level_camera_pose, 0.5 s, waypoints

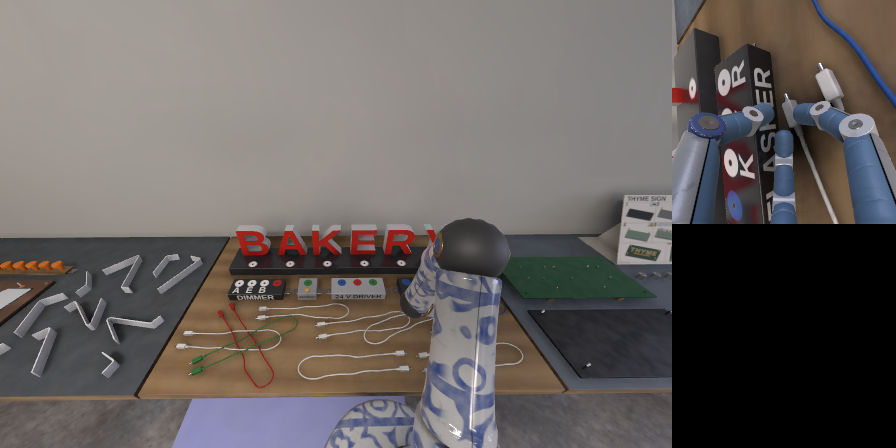R 355 691 496, 57 65 50, -50 76 -42, 21, tips 0 -19 147, 16 9 146, -15 9 146. Base. Camera 716, 0 58 82, 100 0 0
R589673374557565550450576458021t500500500i500500500m500500500 B500500500

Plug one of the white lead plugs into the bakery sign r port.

R591675374557565550450576458021
